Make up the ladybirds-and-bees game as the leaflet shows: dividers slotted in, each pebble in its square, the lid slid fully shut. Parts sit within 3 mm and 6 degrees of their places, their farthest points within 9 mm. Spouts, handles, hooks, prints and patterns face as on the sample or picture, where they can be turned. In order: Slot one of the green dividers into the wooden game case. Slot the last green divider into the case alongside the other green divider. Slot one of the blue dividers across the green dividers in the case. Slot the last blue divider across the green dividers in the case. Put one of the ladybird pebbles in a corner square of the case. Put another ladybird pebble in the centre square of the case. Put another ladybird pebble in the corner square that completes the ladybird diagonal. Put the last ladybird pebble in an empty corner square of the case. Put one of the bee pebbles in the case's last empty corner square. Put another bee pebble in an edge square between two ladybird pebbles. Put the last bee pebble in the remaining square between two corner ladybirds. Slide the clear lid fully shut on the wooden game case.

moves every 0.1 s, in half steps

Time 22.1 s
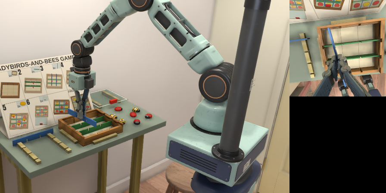C523 R445660574500600499565501576003e501533537

R514522521500522500500
R506522509
R502516502502502500500
hold
hold
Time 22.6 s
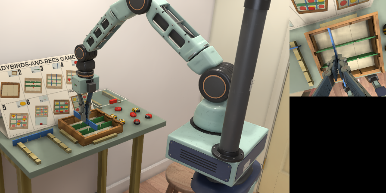C523 R447665577500600500573500569003e500535539

hold
hold
R500508500
R500514500
R498518500
R500522500498498500500
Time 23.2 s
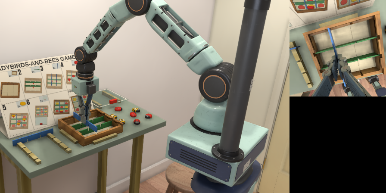C523 R447667577500600500573500569003e499537539

R500526500
R500528500
R500528500
R500524498
R500514498
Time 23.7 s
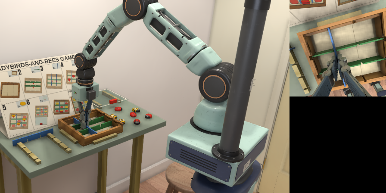C523 R447673577500600499572501569003e497541541

R500506498
R500502500500500500500
hold
R500502500500500500516
hold
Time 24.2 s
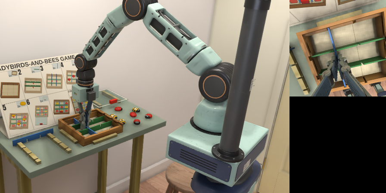C523 R447674577499600500572501569008e497541541

hold
R500500500
R500498500
R500488500
R500474500
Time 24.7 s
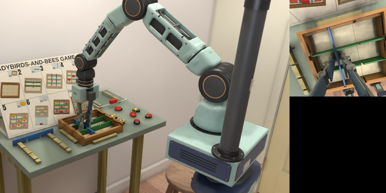C523 R447674577499600500572501569022e497540541

R500458500
R496448497500498500503
R483456491500484500500
R465468481500466500500
R446484472500448498500
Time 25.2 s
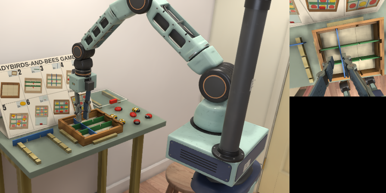C523 R443662575499600500563501578025e500535538

R431494465500434498500
R425502464500430500500
R425502464500430502500
R428500462500430500500
R426500462500430500500
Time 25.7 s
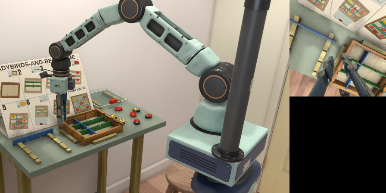C523 R423661565500600500502500600025e493545538

R424502461500428502500
R426502462500428502500
R430500462500432502500
R439504468502442502500
R453518477502456502500
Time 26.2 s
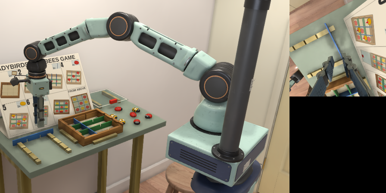C523 R404662555500600500441500581025e484560535

R470530484500472500500
R485530493500486500500
R494522499
R500510500
hold
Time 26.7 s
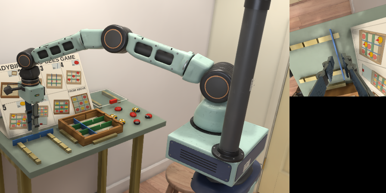C523 R400668553500600500431500572025e481569534

hold
R500516502
R500530502
R502534500
R500524500
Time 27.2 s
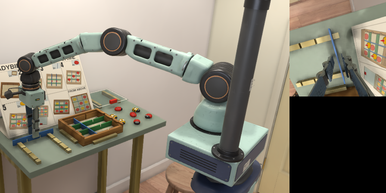C523 R400673553500600500431500573025e480572534

R500514500
R500506500500500500475
hold
hold
hold
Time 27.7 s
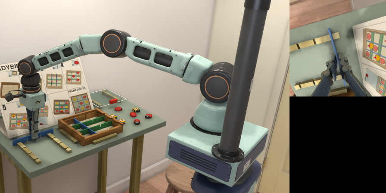C523 R400675553500600500431500573004e480573534

hold
hold
R500498500
R500486500
R500472500
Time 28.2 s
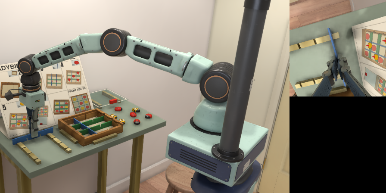C523 R400673553500600500431500573003e480572534

R502450500
R506434503500504500500
R524440515500518500500
R546462527498534500500
R569482542498552500500
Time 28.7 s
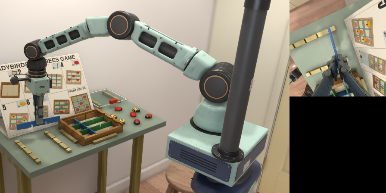C523 R407659557499600500446500584003e485558536

R586494553498566500500
R591500556498572498500
R591502556500572498500
R592500554500570498500
R594500554500572498500
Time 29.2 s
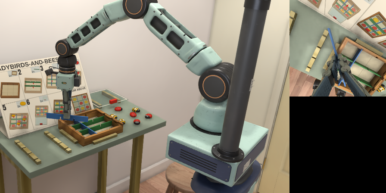C523 R432659572499600500512500599003e497540541

R593500556498572498500
R588500553498570500500
R582500550500564500500
R569502542500554498500
R551510532500540498500
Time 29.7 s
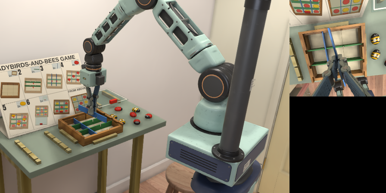C523 R454660586499600499566501575003e506532544

R534518523500528498500
R520524512500514498500
R506520503
R500512500
R498504498500500500500
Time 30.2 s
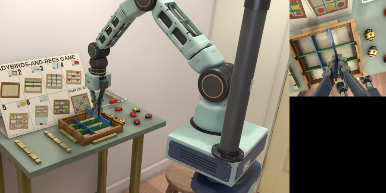C523 R458665588500600500572500569003e506534545

hold
hold
R500506500
R500514500
R500520500
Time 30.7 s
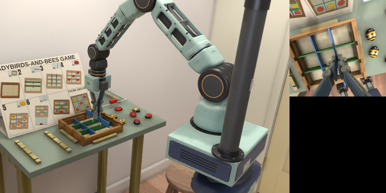C523 R458667588500600499572501569003e505535546

R500522502
R500526502
R500528500
R500526498
R500524498
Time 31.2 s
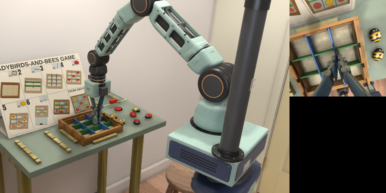C523 R458673588500600500573501569003e503539548

hold
hold
R500504500
hold
R500500500
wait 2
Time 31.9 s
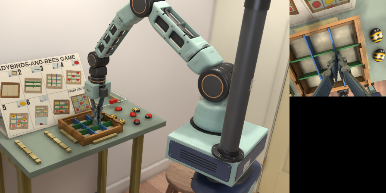C523 R458674588500600500572501569003e503539548

hold
R500500500500500500516
hold
hold
hold
hold
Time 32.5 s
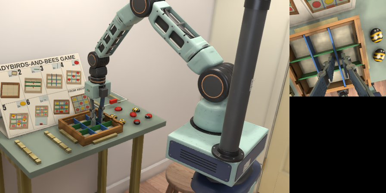C523 R458674588500600500572501569022e503539548

R500492500
R500482500500500500520
R500468498
R502456498
R513452507500506500500
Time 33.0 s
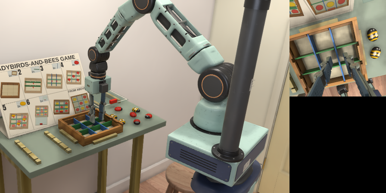C523 R458667588499600500572501569041e505535546

R528462513500512500500
R553478522500524500500
R573492532500536500500
R587500537500540500500
R592500540498542500500
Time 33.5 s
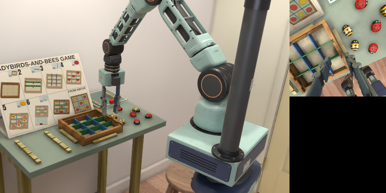C523 R471661593499600500586501552042e513528547

R592500540498544500500
R594500540500544498500
R585504534500540498500
R572506530500534500500
R551518522500524500500
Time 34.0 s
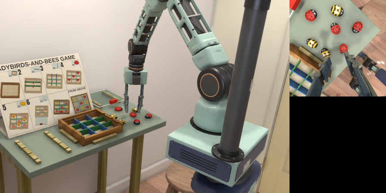C523 R496662604499600500599501514042e522526552

R528532511500512500500
R511534504500506498500
R502524500
R500512500
hold
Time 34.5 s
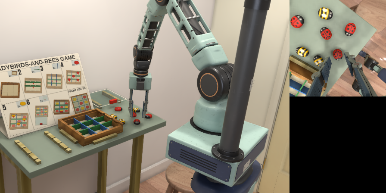C523 R502669606500600500600500505042e521529555

hold
R500500500
hold
R500512500
R500524500500498500500
R500528502
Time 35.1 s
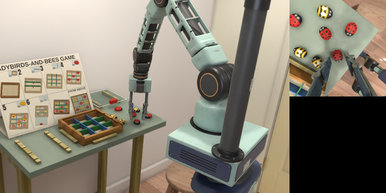C523 R502672606500600500600500506042e521531557

R500524502500498500500
R500516500
hold
hold
R500500500500500500480
hold
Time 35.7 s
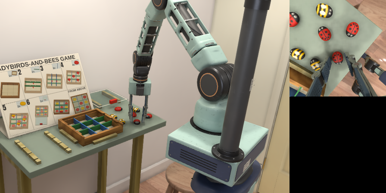C523 R502675606500600500600500506042e520533559

hold
hold
hold
hold
R500500500500500500492
hold
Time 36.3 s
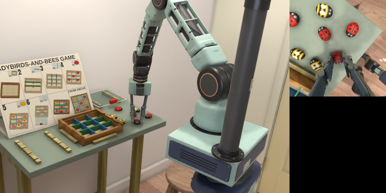C523 R502675606500600500600500506027e520533559

hold
hold
hold
R500500500500500500510
R500500500500500500504
R500498500
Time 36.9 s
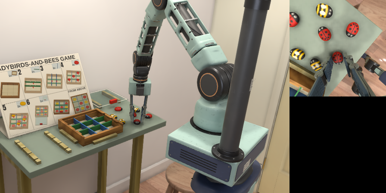C523 R502675606500600500600500506032e520533559

hold
R500498500
hold
R500500500500500500490
hold
hold
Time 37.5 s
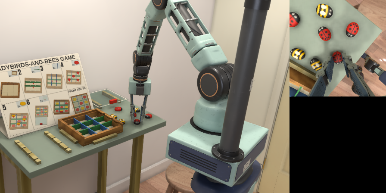C523 R502675606500600500600500506026e520533558

hold
R500500500500500500494
hold
hold
R500486500
R500470500
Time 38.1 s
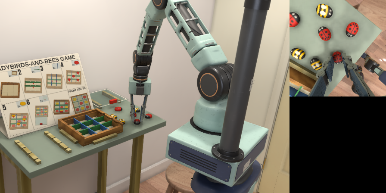C523 R502674606500600500600500506025e520532558

R498448500
R496436499500494500500
R482444499500474500500
R466464498500454500500
R454482497500440500500
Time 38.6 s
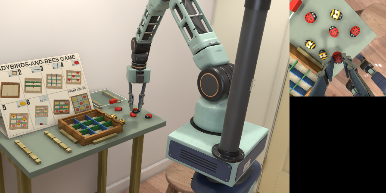C523 R499661606499600500598501520025e523525552

R450494497500430500500
R448500496500428500500
R445502498500428500500
R447500498500428500500
R448500496500428502500
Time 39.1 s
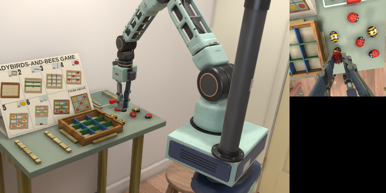C523 R483660605500600500559500581025e522528555

R448500496500430502500
R448500496500430500500
R446500496502428500500
R448500496502428502500
R448500496500428502500
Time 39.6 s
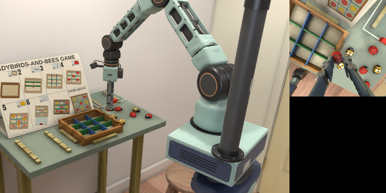C523 R468659604499600500494500600025e520534558

R448500496500428500500
R446500496500428500500
R450504497500432500500
R464522499502448502500
R478538500502468502500
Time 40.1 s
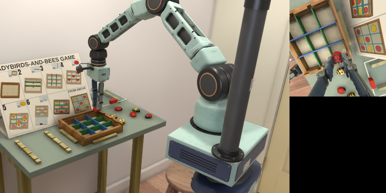C523 R456660603500600500439500579025e516542563

R488538498500484502500
R496534499500496500500
R500528500
R500524500
R500518500
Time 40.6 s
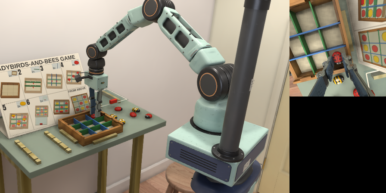C523 R454670603499600500431500573025e513548565

R500514500
R500508500
hold
R500500500
hold
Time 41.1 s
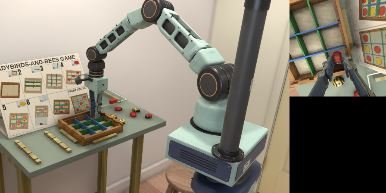C523 R454673603499600500431499573025e513549565

R500500500500500500510
hold
R500498500
R500488500
R500474500500500500507
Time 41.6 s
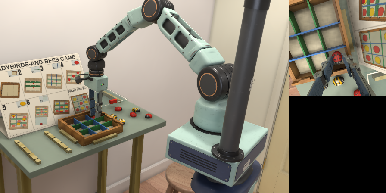C523 R454671603499600500431499573035e513548565

R502458500500502500500
R507450503500508500500
R522460512500530500500
R539478520498552500500
R548492525498564500500
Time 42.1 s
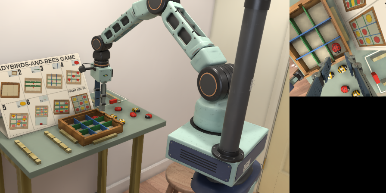C523 R459662605499600500449499586042e517541563

R554498528498570500500
R554500528500572500500
R554500526500572498500
R552500526500572498500
R552500526500572500500
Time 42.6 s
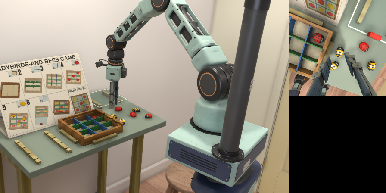C523 R475661614499600500522500598042e520537562

R554500528500572500500
R554500528498570500500
R552502526498570500500
R552500526500572500500
R552500526500570498500
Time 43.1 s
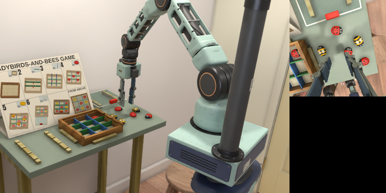C523 R489661621499600500579501561042e523535562

R550506526500566498500
R537522519500548500500
R522534510500528500500
R509534504500514500500
R502524502
